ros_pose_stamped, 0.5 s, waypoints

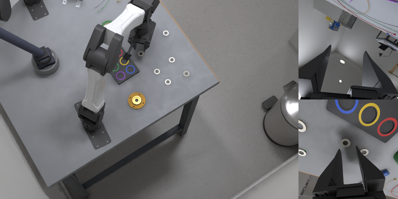R 350 -118 32, 6 3 -100, -74 67 -3, 35. L 280 324 109, 93 -29 -22, 22 93 -30, 75. Camera 34 -789 1574, 16 29 -95, 89 -45 1
right_pose: {position: {x: 0.3505, y: -0.1182, z: 0.0319}, orientation: {x: -0.406, y: 0.913, z: -0.001, w: 0.035}}
right_gripper: {position: 0.0350}
left_pose: {position: {x: 0.2801, y: 0.3239, z: 0.1090}, orientation: {x: -0.003, y: 0.782, z: -0.188, w: 0.594}}
left_gripper: {position: 0.0750}

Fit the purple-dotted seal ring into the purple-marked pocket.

right_pose: {position: {x: 0.3525, y: -0.1166, z: 0.0298}, orientation: {x: -0.412, y: 0.910, z: -0.002, w: 0.038}}
